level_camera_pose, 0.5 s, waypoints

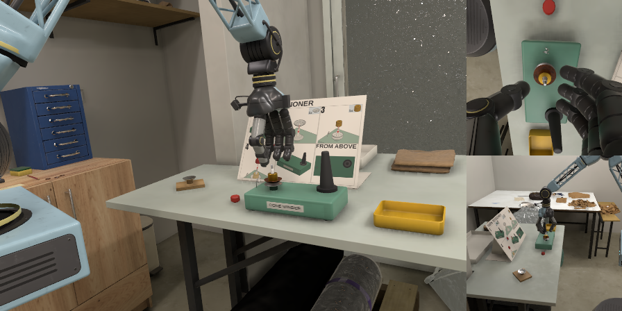R 81 175 870, 1 100 0, 57 0 82, 43, tips 0 -34 176, 30 31 178, 0 32 178, -30 31 178. Camera 321, -2 19 98, 99 10 0
R520544467501600500557500582043t500500500i500500500m500500500r500500500

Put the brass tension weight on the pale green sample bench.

R520554468501600500556500583034t500505500i500495499m500495499r500495499
